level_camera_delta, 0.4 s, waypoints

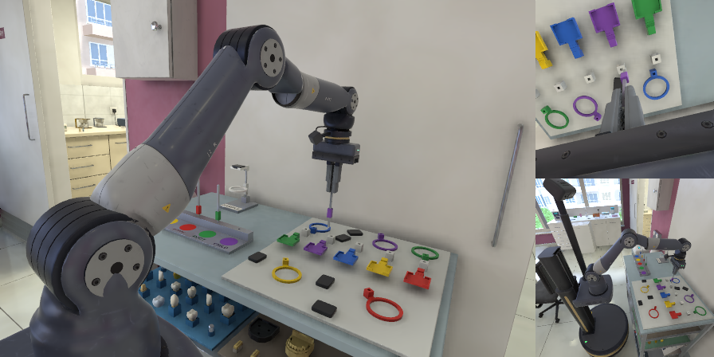R 180 218 813, 0 100 0, -84 0 55, 4. Base. Camera 383, 1 24 97, 100 -4 0

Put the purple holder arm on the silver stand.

R352471509500500500496
